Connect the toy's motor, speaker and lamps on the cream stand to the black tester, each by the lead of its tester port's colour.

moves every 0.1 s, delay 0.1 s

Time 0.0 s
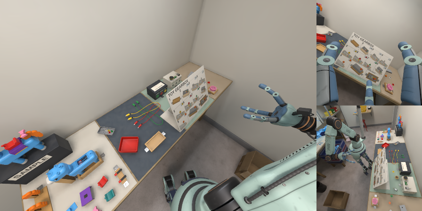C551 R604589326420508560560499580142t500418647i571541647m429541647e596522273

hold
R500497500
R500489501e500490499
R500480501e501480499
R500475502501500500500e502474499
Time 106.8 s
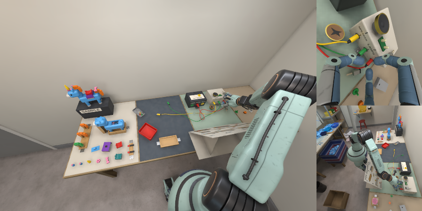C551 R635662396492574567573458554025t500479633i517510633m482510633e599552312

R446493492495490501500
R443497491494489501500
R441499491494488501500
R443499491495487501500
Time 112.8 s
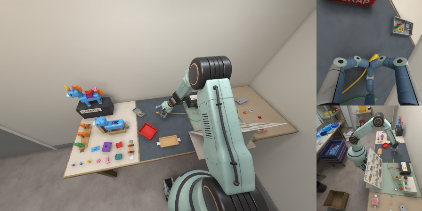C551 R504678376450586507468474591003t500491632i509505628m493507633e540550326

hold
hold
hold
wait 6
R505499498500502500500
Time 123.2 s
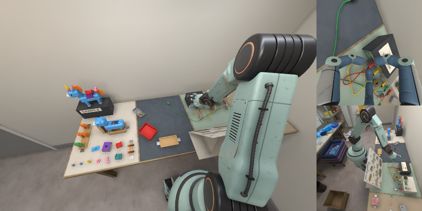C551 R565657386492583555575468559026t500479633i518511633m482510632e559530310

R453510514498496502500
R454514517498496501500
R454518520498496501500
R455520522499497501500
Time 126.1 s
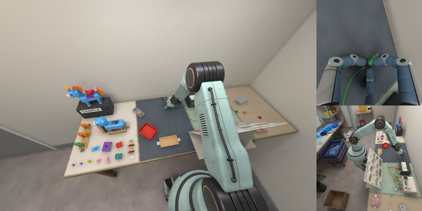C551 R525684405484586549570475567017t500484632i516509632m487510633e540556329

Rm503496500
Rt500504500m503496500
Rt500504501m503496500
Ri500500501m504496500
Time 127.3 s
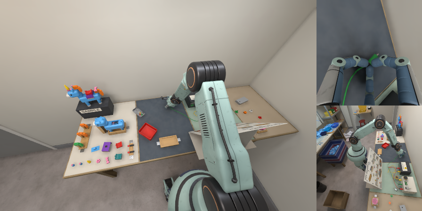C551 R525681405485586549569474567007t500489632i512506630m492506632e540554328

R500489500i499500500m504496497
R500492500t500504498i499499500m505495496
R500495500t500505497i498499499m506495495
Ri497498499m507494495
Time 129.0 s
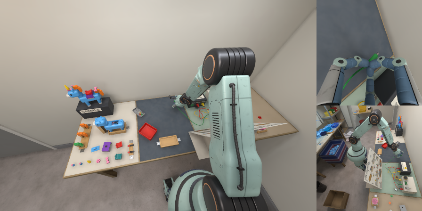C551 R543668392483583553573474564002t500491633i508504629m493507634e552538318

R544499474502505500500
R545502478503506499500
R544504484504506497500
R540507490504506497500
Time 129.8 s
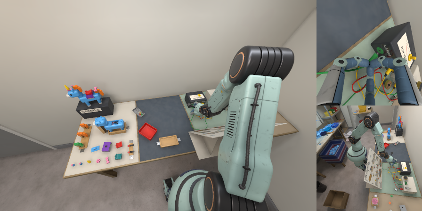C551 R575673380495579562579466550003t500491633i509505630m493507634e568541318

R503510506
R500507504
R499503504
R499501502500499500500
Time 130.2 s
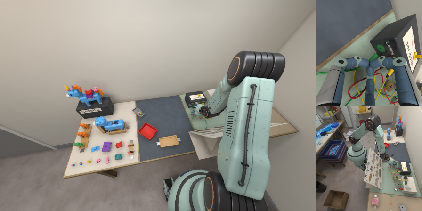C551 R577676382496578562579465550003t500491633i509505630m493507634e569544321

hold
hold
hold
R499500501
R498500503
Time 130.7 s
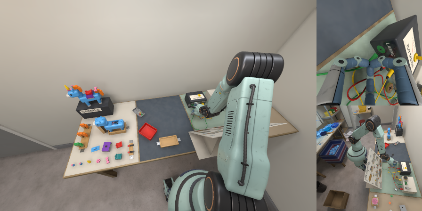C551 R577677383495578562579465550003t500491633i509505630m493507634e569544321

R498500504
R498500504
R499500505
R499500505
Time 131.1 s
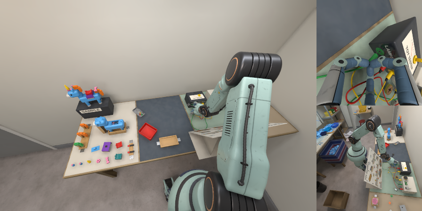C551 R576677385495578562579465550003t500491633i509505630m493507634e568545321

R499500504501500500500
R499500504
R499500504
Rt500505497i499499500m506493495
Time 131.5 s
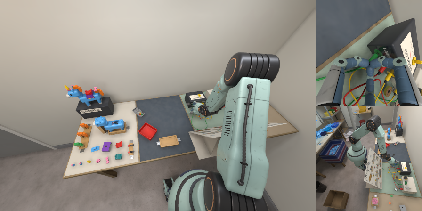C551 R575677386495578563579465550003t500491633i509505630m493507634e568545322

Rt500506496i498499499m508493493
Rt500507495i497498498
Rt500508495i497498498m510492492
R500500503t500509494i496498497m511491490
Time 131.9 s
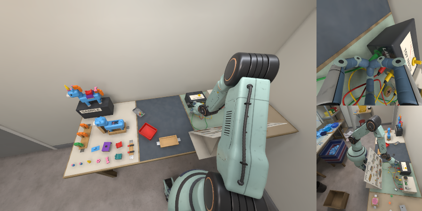C551 R575677386495578563579465550002t500491633i507504629m493507634e568545322

R500500505i496498497m512490490
R499500506
R499499508i496498497
R499499509
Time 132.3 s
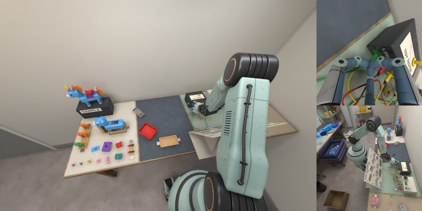C551 R575677387495578562579465550001t500491633i507504629m493507634e568546322

R499500510
R499501509
R498500510
R498500512
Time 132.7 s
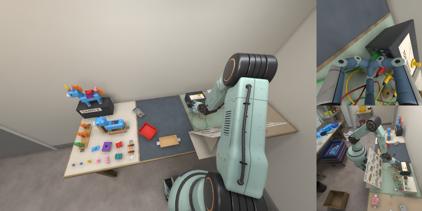C551 R575677389495578562579465550001t500491633i507503629m493507634e567546323

R498500514
R498500516
R500501502500500500500
R500501501t500509496i499500500m511492493
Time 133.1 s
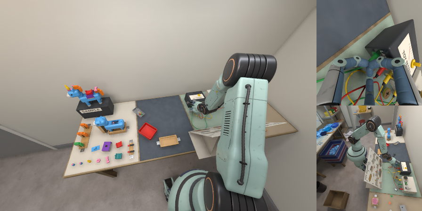C551 R575676389495578562579465550001t500491633i506503629m492506634e567546323

R500502502500500500500
Rt500508495i498499498m511491491
Rt500509494i497498497m512491490
hold
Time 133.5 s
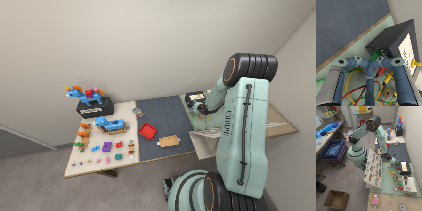C551 R575677388495578562579465550001t500491633i507504629m493507634e567546322

R500500502
R501500500
R501500498
Rt500508495i498499498m510491491
Rt500507495i498499499m509491492
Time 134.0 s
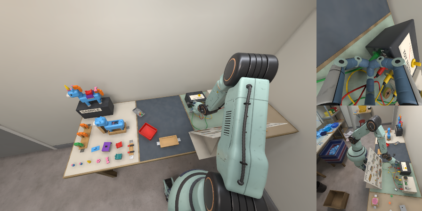C551 R575677388495578562579465550001t500492633i507504629m493507634e568546322

Rt500506496i499500499m508492493
Rt500507496i498499499m509491493
Rt500506496i499499499m508492493
Rt500499498i503502501m501496496
Rt500491499i508505503m493501498
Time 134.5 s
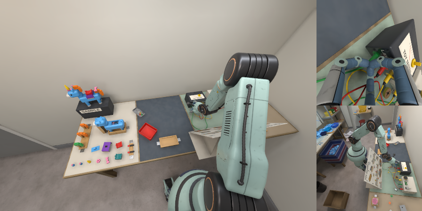C551 R575677388495578562579465550002t500492633i507504629m493507634e568546322

Rt500488499i510506503m489503498
Rt500489500i509505503m489504500
Rm493503500
Rt500498500m497501500
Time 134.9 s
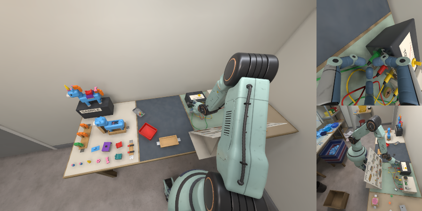C551 R576677387495578562579465550022t500480632i516509632m483510632e568546322

hold
Rt500501500i503502501
hold
Ri504502501
hold
Ri504503502
R500499501i505503502
R500496500501500500500
R500492499
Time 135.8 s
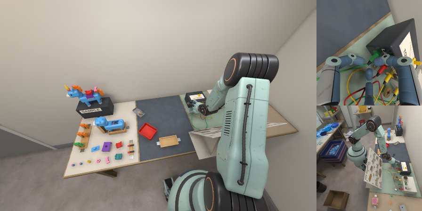C551 R576676387495578563579465550024t500480632i517510632m482510632e568545322

R500488498501500500500i504502502
R501484497501499500500
R502480496502497501500
R504478497504494503500i498499499
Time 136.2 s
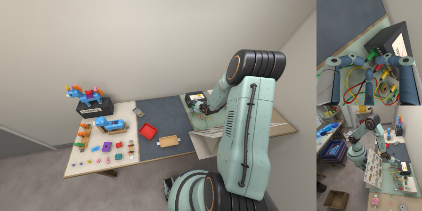C551 R576670386495576564579464550027t500480632i521512634m482510632e568540317

R506478498505491505500
R506478499504489506500i497498499
R507479500503486507500
R508481503503483507500
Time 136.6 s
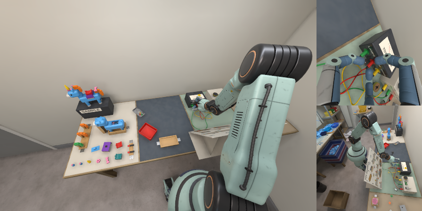C551 R578660385480571567573466559026t500480632i519511633m482510632e574536312

R509484507501481505500
R509488511499479503500
R509491515498477500500
R509493518496475496500
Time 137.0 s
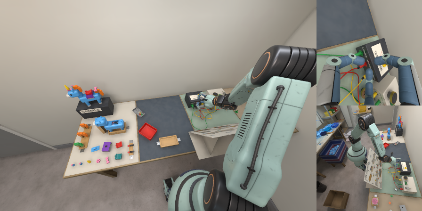C551 R581654389457569558555470578025t500480632i518510633m482510632e582539312

R508495520493474491500
R508495522491474487500
R508495523490476483500
R508495523489478478500
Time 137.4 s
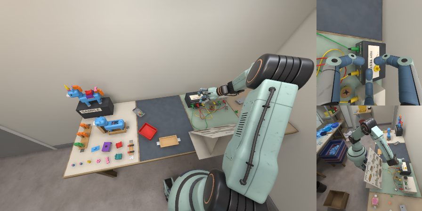C551 R585651397451581531518474595025t500480632i518510633m482510632e582548319

R507496523489481474500
R506497522489485473500
R504499520491488475500
R502502518494492479500
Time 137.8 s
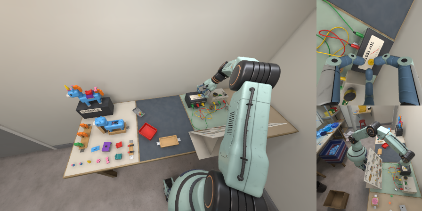C551 R589650405479598506486491599025t500480632i518510633m482510632e574557327

R501504515496495484500
R501504511498497489500
R500504507
R499504503
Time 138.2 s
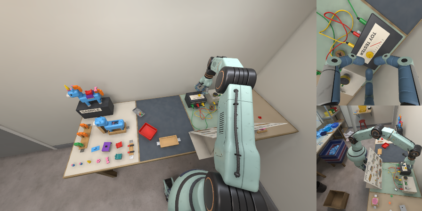C551 R590652411500600500478500598025t500480632i518510633m482510632e569563331

hold
hold
hold
R500503500500500499500t500495500i504503500m496503500
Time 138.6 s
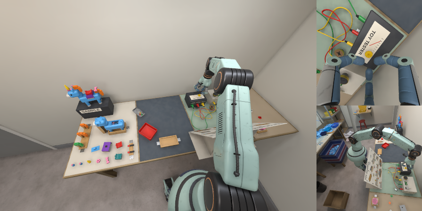C551 R590652412500600500478500598025t500480632i518510633m482510632e569563331

R501506500
R500510500
R500513500i502501500
R500513500
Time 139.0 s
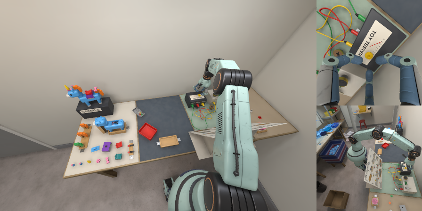C551 R590656412501600500478500598034t500475632i522513633m478513632e569565332

R500513500500500499500
R500511501
R500510500
R500509500
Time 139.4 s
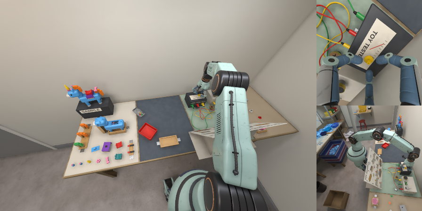C551 R590661412502600500478500598035t500475632i522513633m478513632e569568333

R500509500
R500507500
R500505500
hold
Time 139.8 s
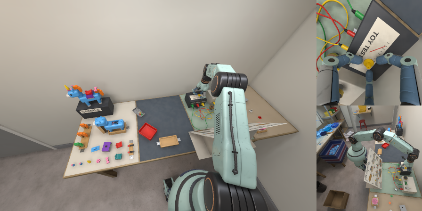C551 R590664412502600501478500598035t500475632i522513632m478513632e569569333

hold
Rt500505501i496498501m504498501
hold
hold
Rt500503500i496498500m504497500
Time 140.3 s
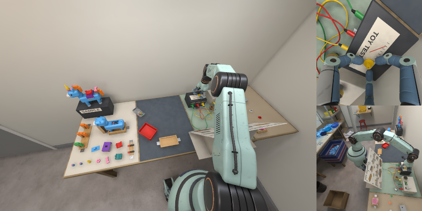C551 R590664412502600501478500598027t500479633i519511632m481511633e569569333

Rt500503500i496498500m504497500
Ri496498500m504497500
Rt500503500i497498500m504498500
Rt500503501i497498501m504498501
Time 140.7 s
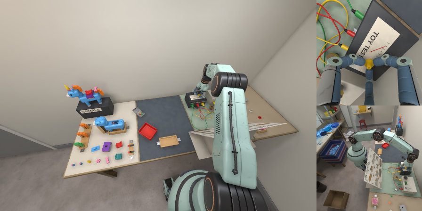C551 R590664412502600501478500598019t500482632i515509632m485509632e569569333

Rt500499500i500499500m501500500
Rt500501499i497498498m503498498
Rt500502498i496498497m504498497
hold
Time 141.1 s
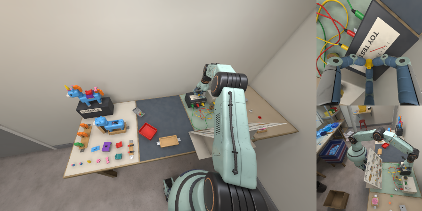C551 R590664412502600501478500598017t500482632i514508632m486508632e569569333

Rm503498498
Rt500502499
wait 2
R500501500
R500499500
R501494498499500501500
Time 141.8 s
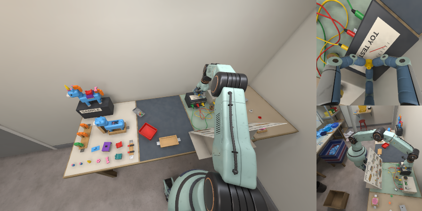C551 R590664412502600500478500598017t500482632i514508632m486508632e569569333

R501489495t500503499m504497498
R503487488t500503498i495497497m504497497
R505488478t500504498m505496497
R508493468t500504497m506496496
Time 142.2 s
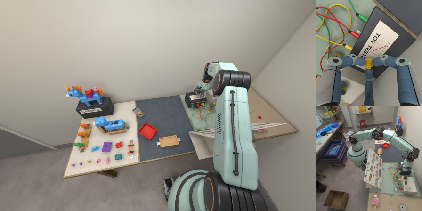C551 R591660408501600500478500598017t500482632i514508631m486508632e570561330

R509498461
R510501458
R509503459
R509510463
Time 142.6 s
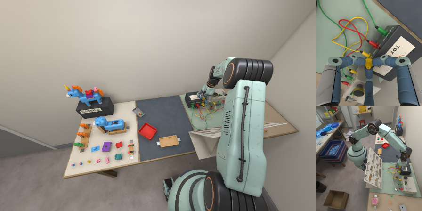C551 R595659391501600500478500598017t500482632i514508632m486508632e571547322

R507517469
R505522478
R504527485
R502528492
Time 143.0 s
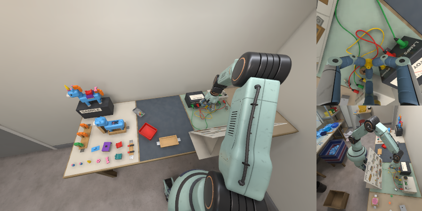C551 R598667379501600500478500598017t500482632i514508632m486508632e574546320

R501527497
R500524499
R500520500
R500516500
